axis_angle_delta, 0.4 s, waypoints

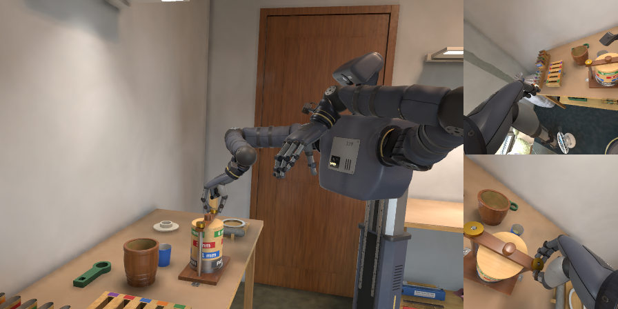R 484 -205 190, 0 1 -100, 76 -65 -1, 20, tips 13 29 124, 24 65 125, 6 63 124, -10 42 56, -22 41 51. L 400 143 383, 0 0 -100, -100 0 0, 96, tips 15 12 123, 21 -106 124, 4 -106 125, -13 -107 122, -28 -104 102. Base. Camera 914 846 528, -42 -90 -12, -91 42 4

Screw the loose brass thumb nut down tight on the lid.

right position: 0.2 0.2 0.2; rotation: -0.09 0.00 -1.00 2.9; gripper: 0.5; thumb: 0.9 3.0 -1.2; index: -0.4 -1.8 -0.6; middle: 0.0 -1.1 -0.5; ring: 0.0 0.0 0.0; little: 0.0 0.1 0.0
left position: 0.1 0.0 0.0; rotation: -0.29 0.90 -0.33 0.1
base: 0.1 0.0 0.0
